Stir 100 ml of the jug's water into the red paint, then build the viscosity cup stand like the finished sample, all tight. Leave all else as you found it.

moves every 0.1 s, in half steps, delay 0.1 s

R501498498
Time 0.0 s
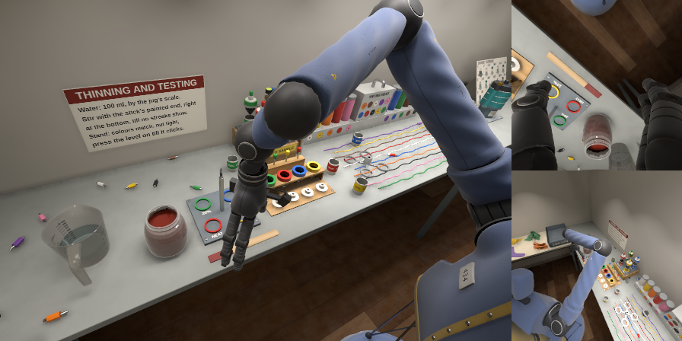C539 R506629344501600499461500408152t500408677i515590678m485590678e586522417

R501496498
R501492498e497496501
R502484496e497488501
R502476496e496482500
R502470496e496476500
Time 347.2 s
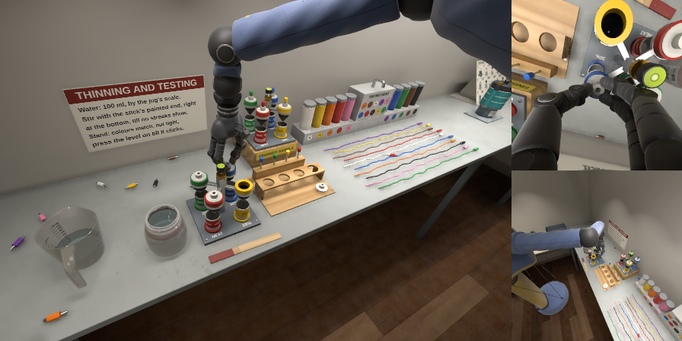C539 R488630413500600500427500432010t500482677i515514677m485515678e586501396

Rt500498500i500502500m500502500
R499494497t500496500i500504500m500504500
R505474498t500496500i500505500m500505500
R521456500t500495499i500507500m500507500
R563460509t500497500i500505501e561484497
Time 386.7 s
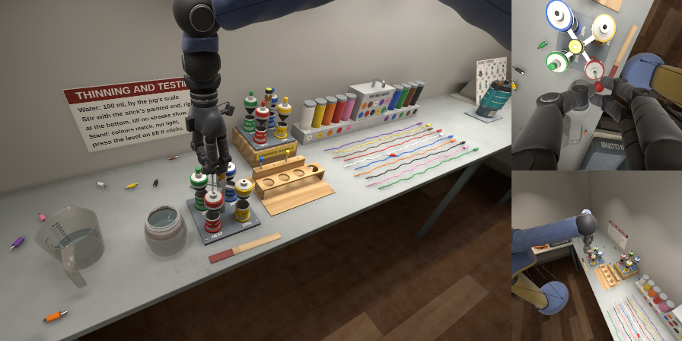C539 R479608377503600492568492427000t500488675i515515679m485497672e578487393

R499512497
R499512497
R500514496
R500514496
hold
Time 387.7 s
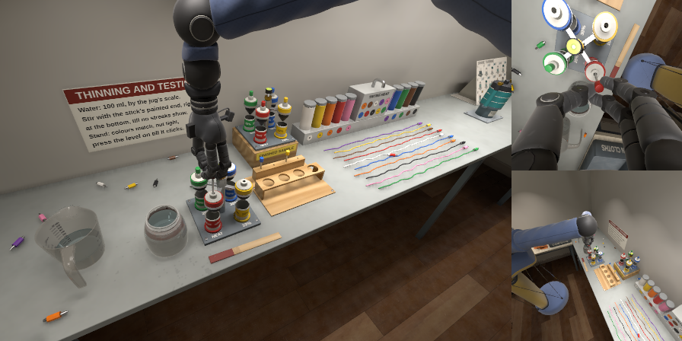C539 R479613377503600492568492427000t500488675i515515678m485497672e577489393

R500538496
R500536496
R502536496
R502534496
R502530496
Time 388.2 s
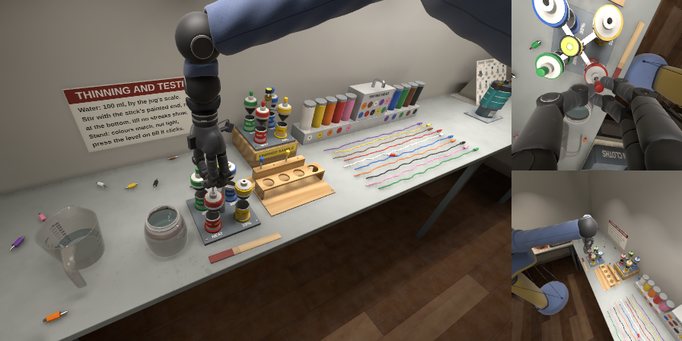C539 R479621377503600492568492427000t500488675i515515678m485497672e575493394

R500526496
R500522496
R502522496t500526486
R502522496
hold
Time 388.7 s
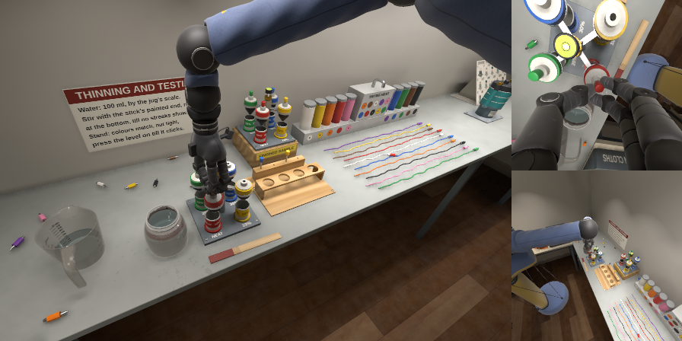C539 R479626377503600492568492427000t500488675i515514678m485497672e574496394

hold
hold
R502502496
R500498496
R500498496500500500500
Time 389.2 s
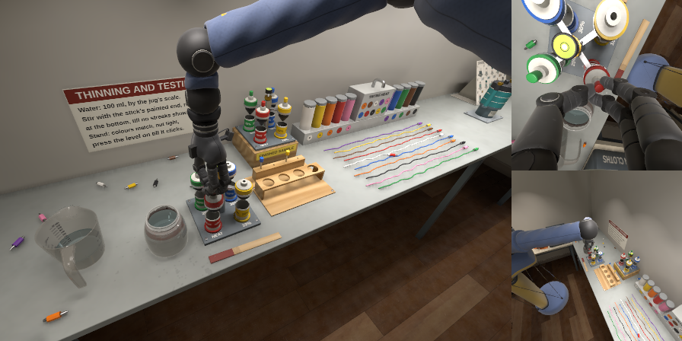C539 R479626377503600492568492427000t500488675i515514678m485497672e574496394

hold
hold
Rt500514494i500481492m500494497
R501496498t500501500i500499500m500499500
Rt500499500i500501500m500501500
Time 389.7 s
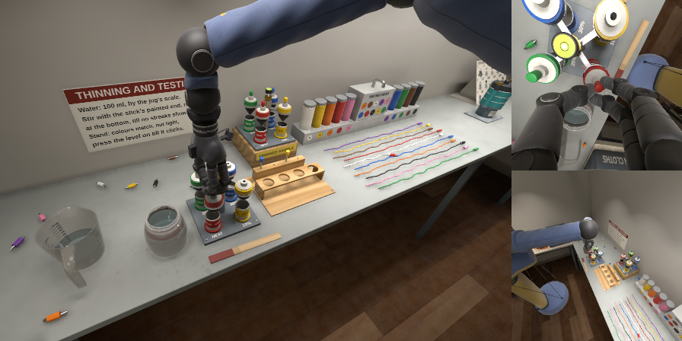C539 R479626377504600492568492427000t500487676i515515679m485497673e574496394

R499492497502500501500t500498500i500502500m500503500
R502476496507500504500t500497499i500503499m500504499
R507456504512500507500t500493500i500506499m500515502
R524432531512500504500i500506499m500518504e545462497
R541420563508500502500t500495501i500503500m500516505e562458495
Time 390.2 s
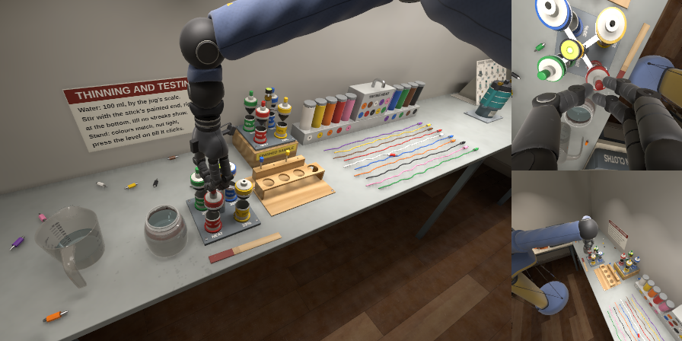C539 R481618380500600499568499427013t500480676i515522678m485510674e580491394

R554440590m500511504e574474497
R561474601i500499500m500506502e566498499
R563510607t500499500e555516503
R561534606m500502500e546528504
R560544603e541532504
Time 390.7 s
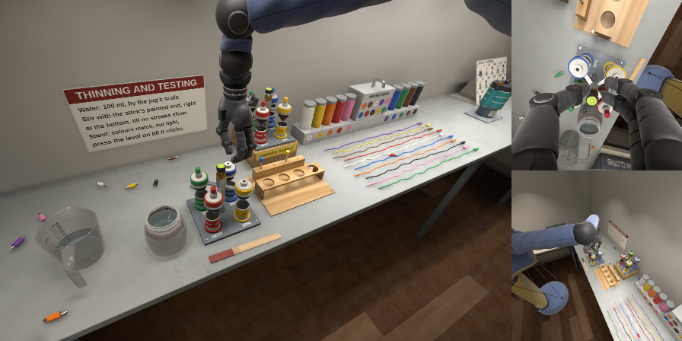C539 R496614407500600499568500427021t500477676i515522678m485521678e597490394

R561544601e532532504
R561544601e528532504
R561544601e519530503
R557544597
R549544586
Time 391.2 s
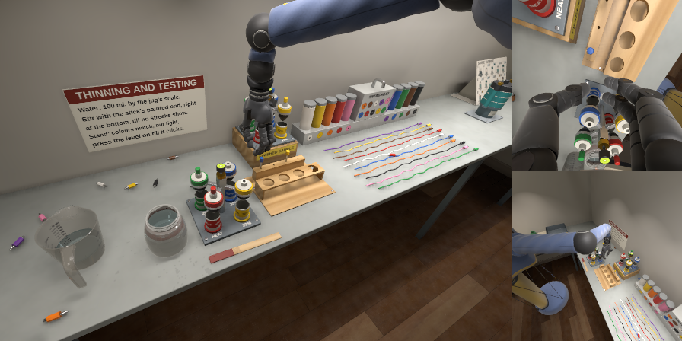C539 R513627434500600499568500427022t500477676i515522678m485521678e604497394

R532542551e499540506
R509534516e499546506
R499520497e495532504
R498508495e496522503
R498500495e495510502
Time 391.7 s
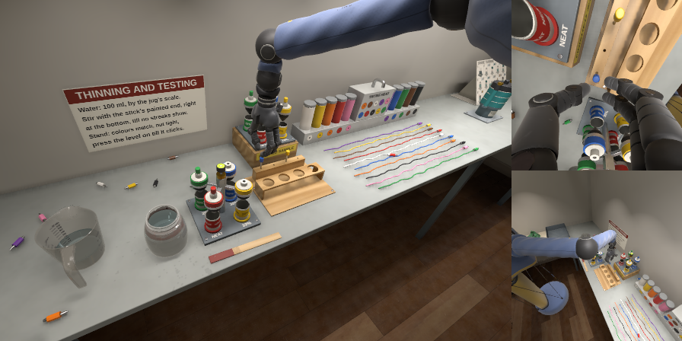C539 R517635442500600500568500427022t500477676i515522678m485521678e605504395

hold
hold
hold
hold
hold
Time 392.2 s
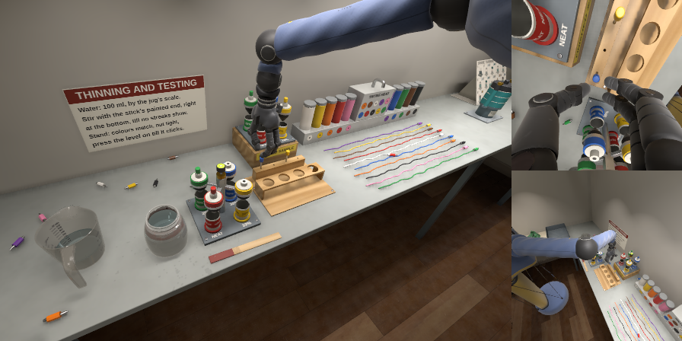C539 R517635441500600500568500427022t500477676i515522678m485521678e605504395

hold
R499498497
hold
hold
hold
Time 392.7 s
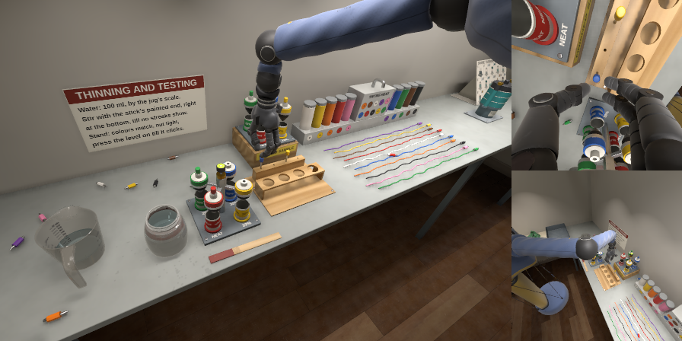C539 R517635442500600500568500427022t500477676i515522678m485521678e605504395

R499508497
R501522498
R502536501
R502540501
R501532498500500500500
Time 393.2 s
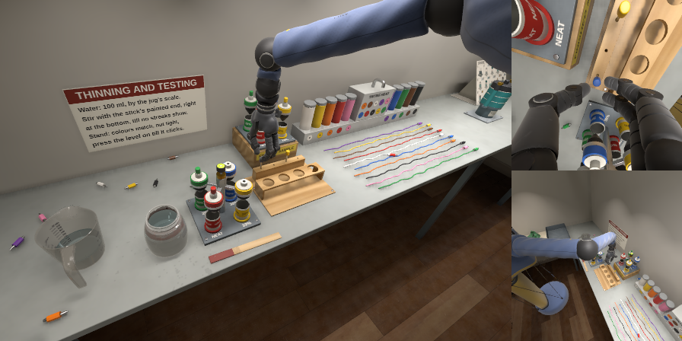C539 R517643442500600500568500427022t500477676i515522678m485521678e603508396

R499516497
R500506496
R502504496
R502502496
hold
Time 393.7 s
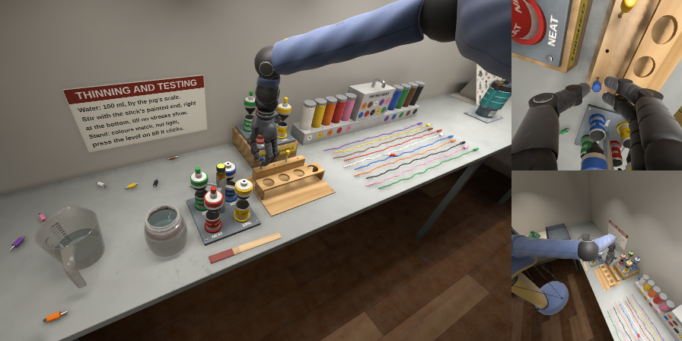C539 R517646442500600500568500427022t500477676i515522678m485521678e602510396

hold
hold
Rt500504500i500495500m500496500
hold
Rt500504500i500495500m500496500
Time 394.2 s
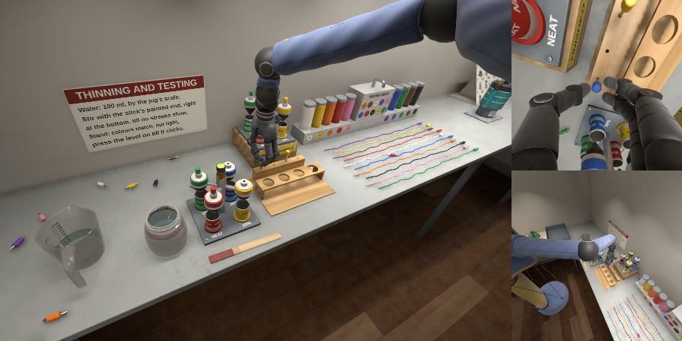C539 R517646442500600500568500427016t500480676i515519678m485519678e603510396

Rt500504500i500495500m500496500
Rt500504500i500495500m500496500
Rt500504500i500495500m500496500
Rt500499500i500500499m500496500
Ri500500499m500496500
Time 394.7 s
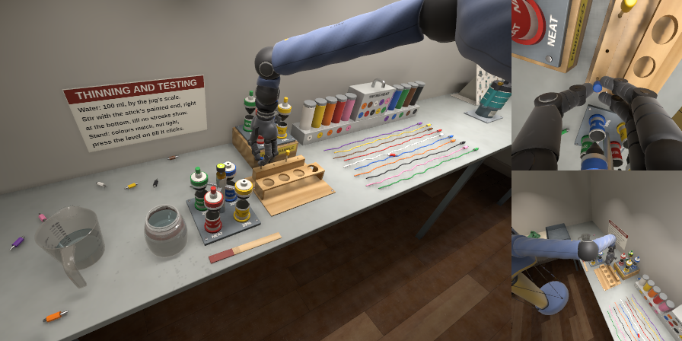C539 R517646442500600500568500427008t500483677i515515679m485513678e603510396

Rm500496500
Rm500496500
Rm500496500
Rt500505498i500496499m500498499
Rt500510496i500492497m500495497
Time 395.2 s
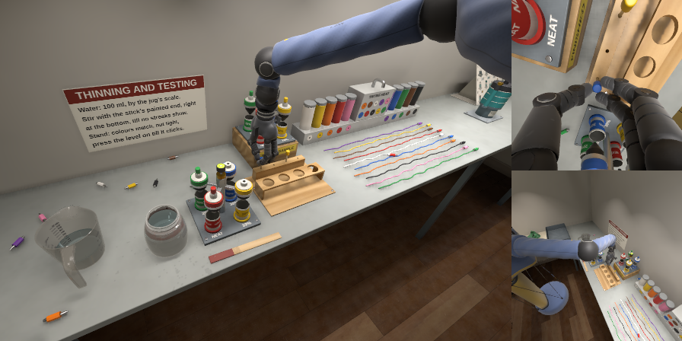C539 R517646442500600500568500427007t500482676i515515678m485508678e603510396

Rt500511496i500491497m500494497
R499484497
R499462497t500509497i500490496
R494434490i500488496m500498499
R485410481m500498499e502462496
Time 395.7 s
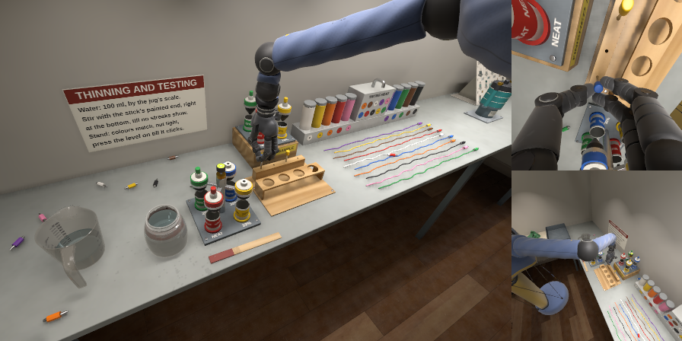C539 R516640442500600500568500427000t500486675i515515678m485502675e604507395

R469400465t500510496i500487495m500497499e493454496
R452404447
R440414434i500486495
R438418430
R438420430
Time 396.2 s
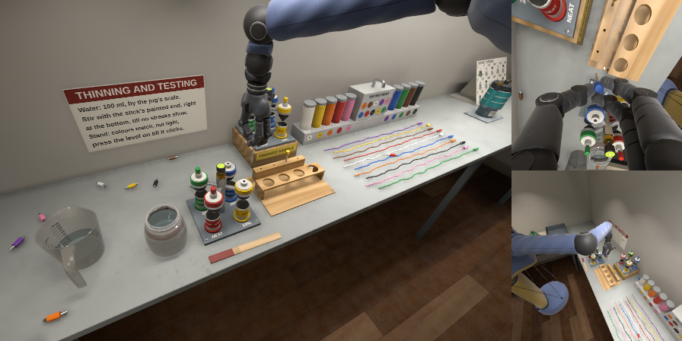C539 R504616429500600501568501427000t500487675i515515678m485501674e602496394

R436424429498498499500e454462496
R435432426e445450493
R435446426e439444490
R448470440e451468494
R473500470e470498500
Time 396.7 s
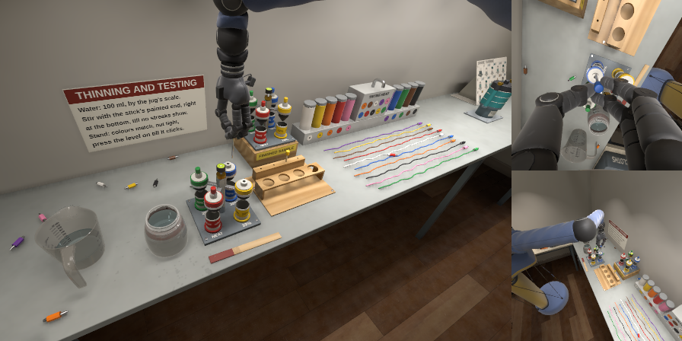C539 R488601411500600501569500427000t500487675i515515678m485501674e590483392

R494516490
R501514498
hold
R498498495
hold
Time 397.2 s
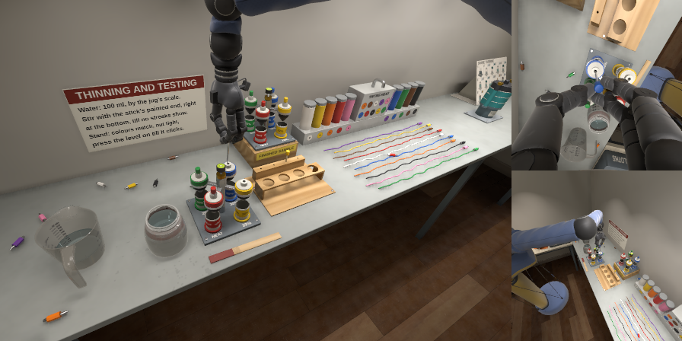C539 R487604410500600500569500427000t500487675i515515678m485501674e588485393

hold
hold
Ri500485494
hold
R504498497
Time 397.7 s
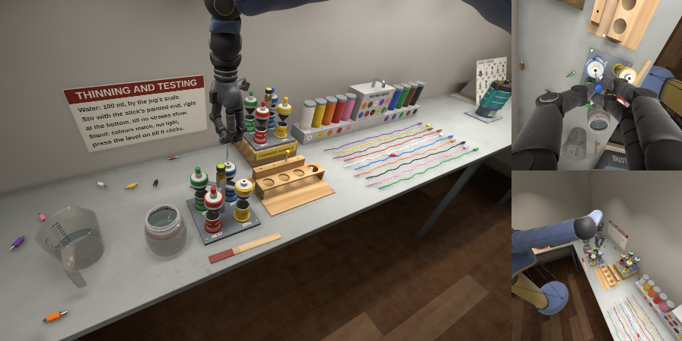C539 R487604410500600500569500427000t500487675i515515678m485501674e588485393

hold
hold
hold
R499498506497500494500
R499500515492500489500
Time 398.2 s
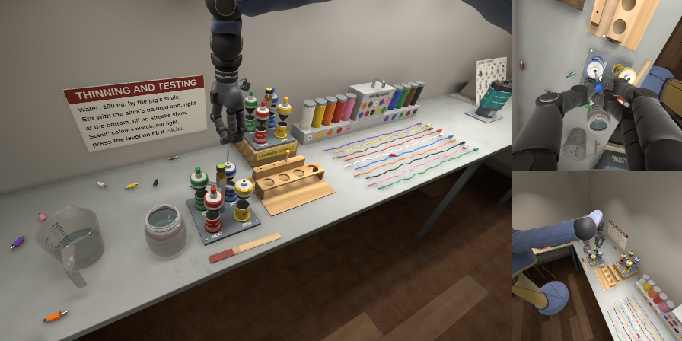C539 R487605411502600499569498427000t500487675i515515678m485501674e587485393

R496500512
R496500503
R502500496500500500500
R503502495
R500504496
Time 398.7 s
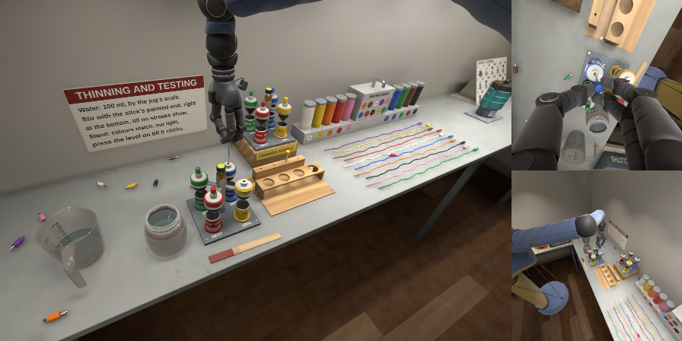C539 R487606413505600496569494428000t500487675i515515678m485501674e583485393

R499506497
hold
hold
hold
hold
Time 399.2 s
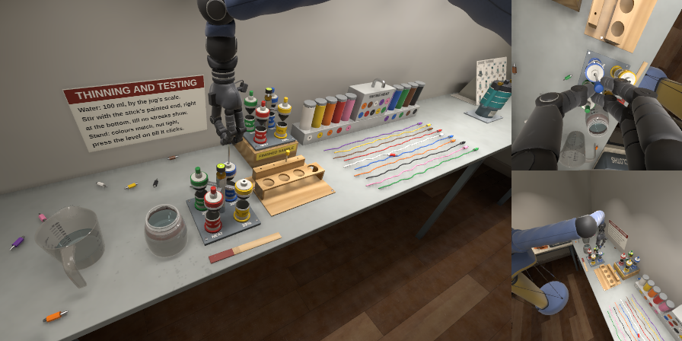C539 R487607413505600496569494428000t500487675i515515678m485501674e583486393

hold
hold
R497496496
Rt500509497i500484493
hold
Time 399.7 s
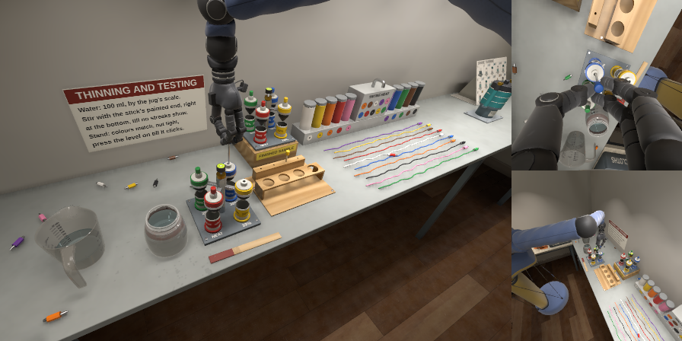C539 R487607413505600496569494428000t500486676i515515678m485501674e583486393

hold
Rt500518492i500478490m500492496
Rt500528484i500470484m500484491
Rt500528484i500469484m500484491
Rt500528484i500467483m500485491
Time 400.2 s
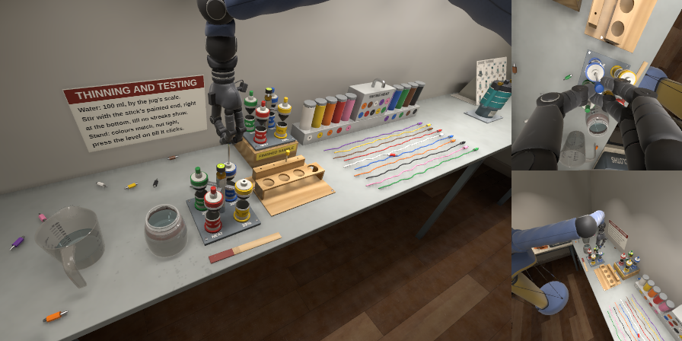C539 R487607413505600496569494428000t500488675i515515678m485497673e583486393

R500502496t500527485m500486492
R500508496
R500512496
R499514497
R499512497
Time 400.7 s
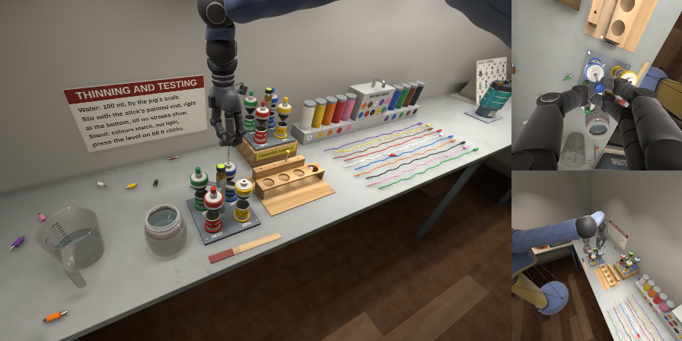C539 R487610413505600496569494428000t500488675i515515678m485497673e582488393

R500510496
hold
hold
R501510498
hold
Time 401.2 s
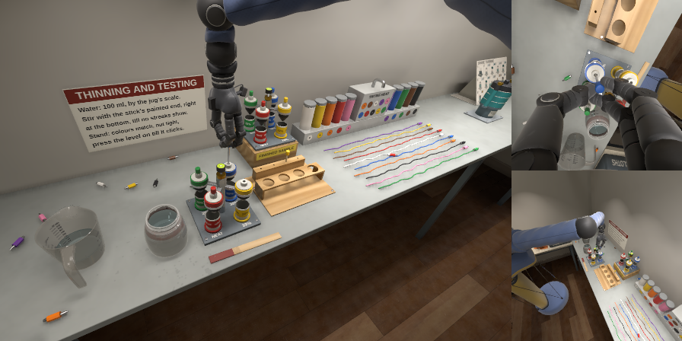C539 R487610413505600496569494427000t500489675i515515678m485497673e582488393

hold
R500502496
R500498496
R500498496
hold
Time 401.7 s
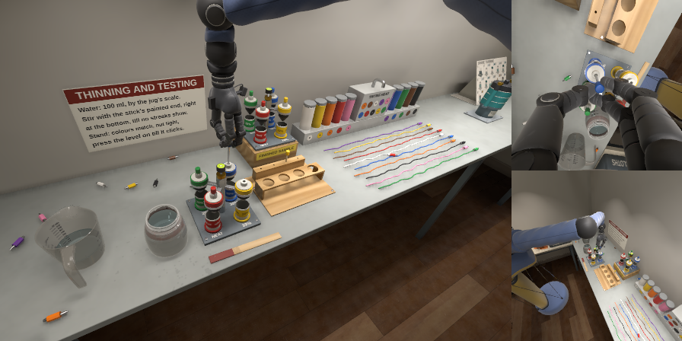C539 R487610413505600496569493428000t500488675i515515678m485497673e582488393

hold
R500496496t500514494i500482493m500493497
Rt500501500i500499500m500499500
R500496496t500499500i500501500m500501500
Rt500498499i500502499m500503499
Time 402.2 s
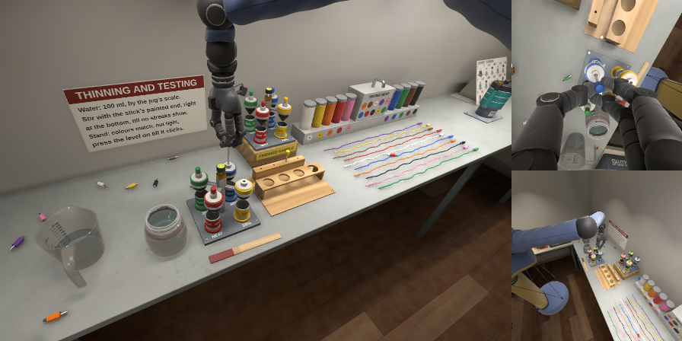C539 R487610413505600496569494428000t500486676i515517679m485498674e582488393

Rt500497499i500503499m500504499
R499492497t500492500i500507499m500514502
R500480496i500508500m500519504
R500466496t500494501i500504500m500517504e500484496
R497458489t500497501i500500501m500512503
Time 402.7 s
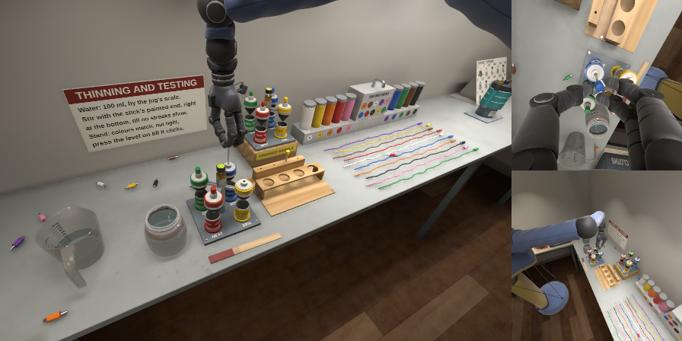C539 R487607412505600496569494428019t500478676i515525678m485515676e583486393

R491456479502500501500t500498501i500498500
R481470460504500505500m500504501
R475488450506500506500
R478498456504500505500
R483498468503500504500
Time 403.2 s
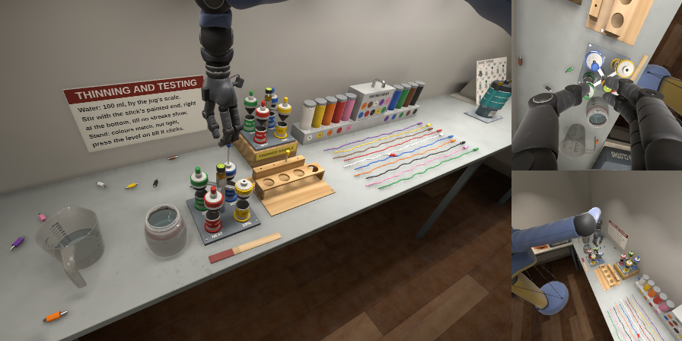C539 R482601404501600499569499427023t500477676i515523678m485522678e583483392

R489498478
R494498486
hold
hold
hold
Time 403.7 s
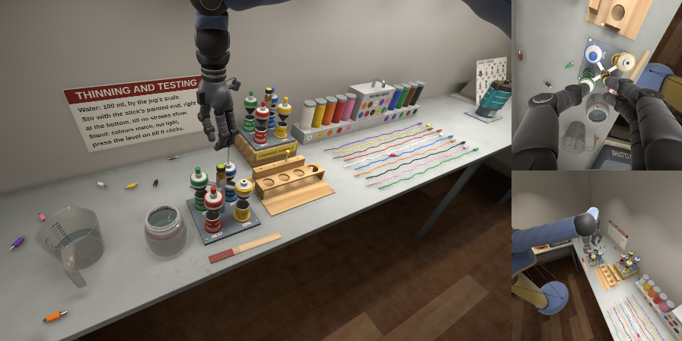C539 R481601401500600500569500427023t500477676i515523678m485522678e583483392

R516498504
R532500513e529502502
R544500519e540502501
R547500523
R540506519
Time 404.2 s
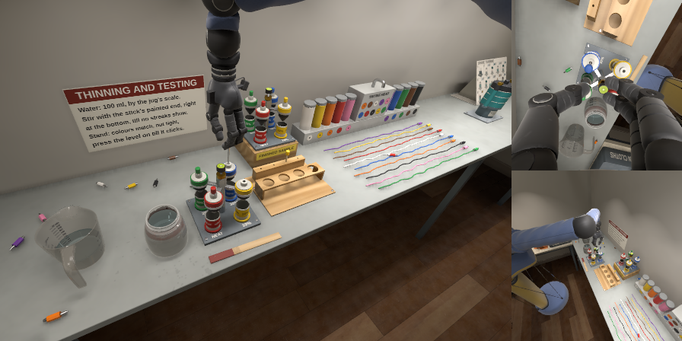C539 R489602406500600500569500427023t500477676i515523678m485522678e591483392

R529510513
R513512505
R503510499
R499504497
hold
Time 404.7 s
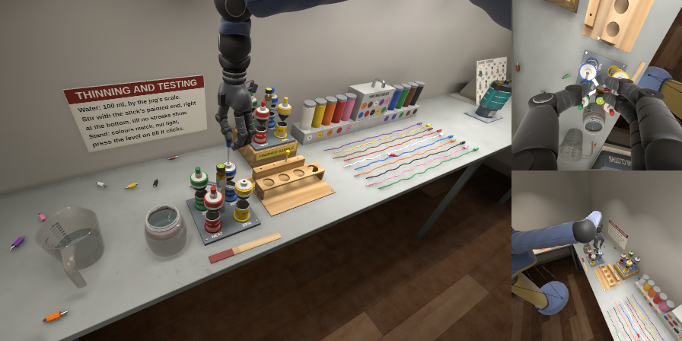C539 R492604408500600500569500427023t500477676i515523678m485522678e594485393

R502502496t500498501
hold
Rt500497501
R499506497
R496508498
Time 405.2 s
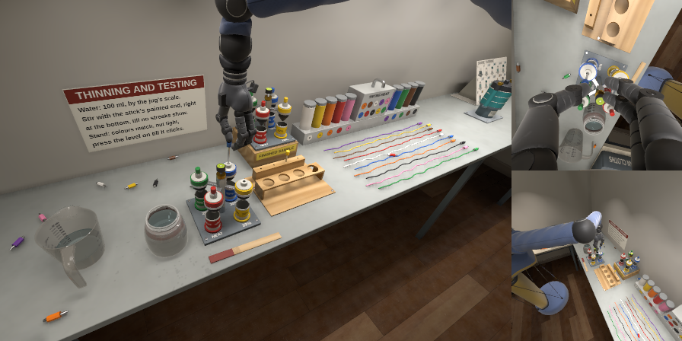C539 R492604408500600500569500427022t500478676i515523678m485522678e594485393

R496514498
R499520497t500496502
R502526496t500495503
R505530496t500494503
R504530497t500493504
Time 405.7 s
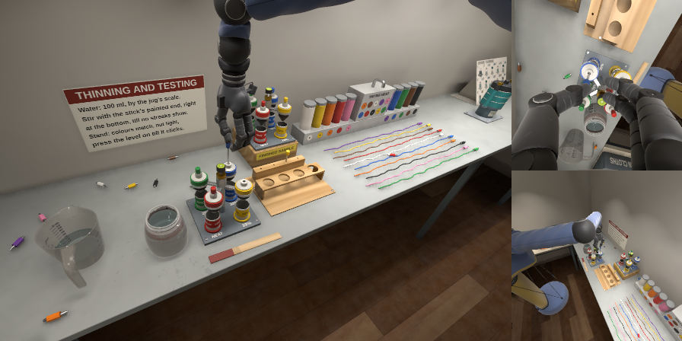C539 R492607408499600501569501427021t500479675i515523678m485522678e594487393

R504528497t500492504
hold
Rt500492503
R503514495
hold
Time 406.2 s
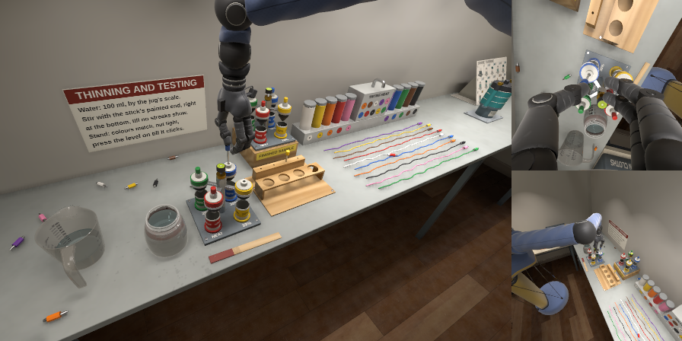C539 R492609408499600501569502427026t500474677i515523678m485522678e594488393

hold
R503522495t500499501
R503532495t500500501
R506542494t500502501e484518505
R506544494e484518505
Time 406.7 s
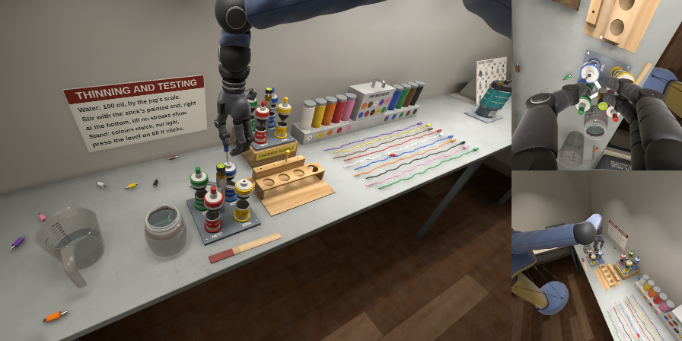C539 R491612408499600502569502427029t500471678i515523678m485522678e593489394

R506542494t500503500
R506540494t500504500
R506536494t500504500
R502528496t500503499
R500512496t500501499
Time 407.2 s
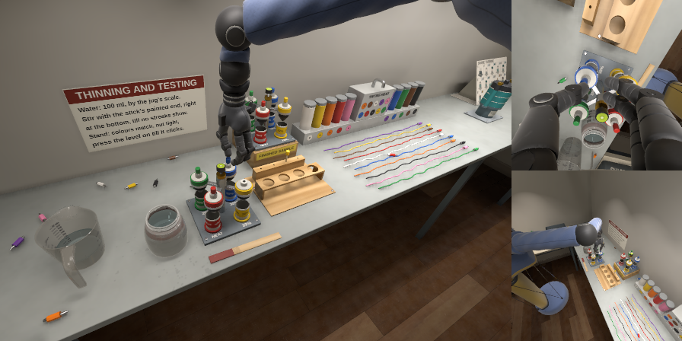C539 R492620408500600500569500427024t500476678i515523678m485522678e591493394

R501510494
R501512494
R500516496
Rt500497501
hold
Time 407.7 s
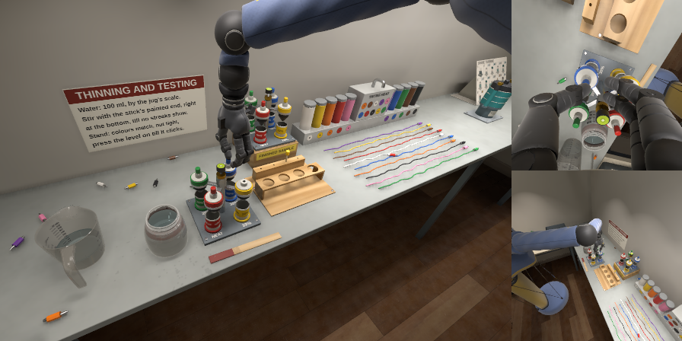C539 R492621408499600501569501427021t500479675i515523678m485522678e591494395

Rt500495502
hold
R505514496t500494503
R505516496t500494503
R503518495t500493503
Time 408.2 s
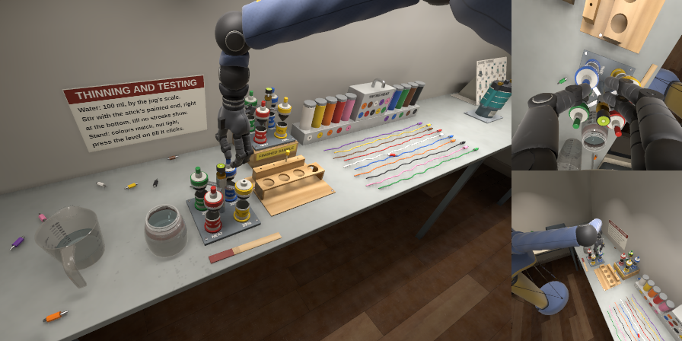C539 R492622408499600501569501427021t500479675i515523678m485522678e591494395

Rt500493504
Rt500492504
hold
R505520496t500492504
R505516496t500491504
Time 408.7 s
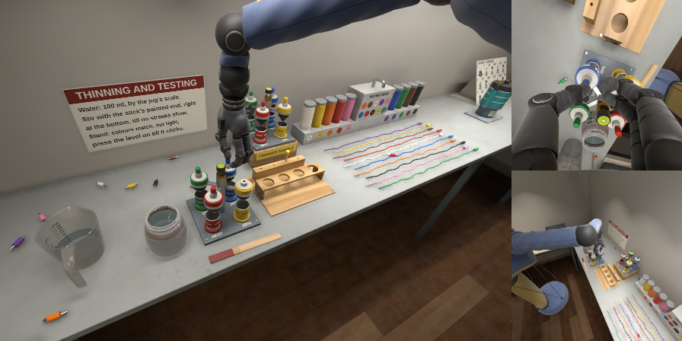C539 R492622408499600502569502427022t500478676i515523678m485522678e591494395

R505502496
R502486496
R498472495e495484497
R491456488498502499500t500499501
R468444471500510500500t500505498
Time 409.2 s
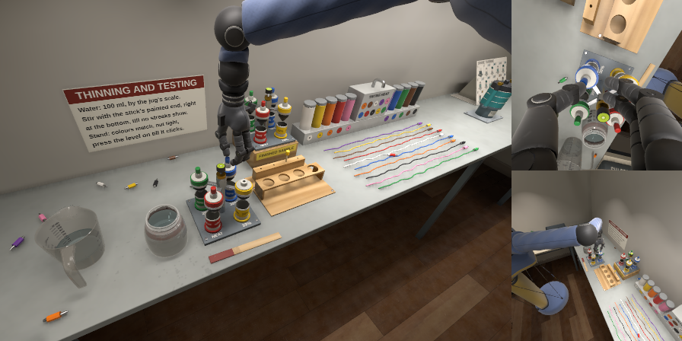C539 R491617408500600500568500427031t500470679i515523678m485522678e591491394

R442444455500520500500t500506497
R418462445500526500500e425488496
R413488442498528499500e416498496
R425516450500524500500t500501500
R447536464500518500500
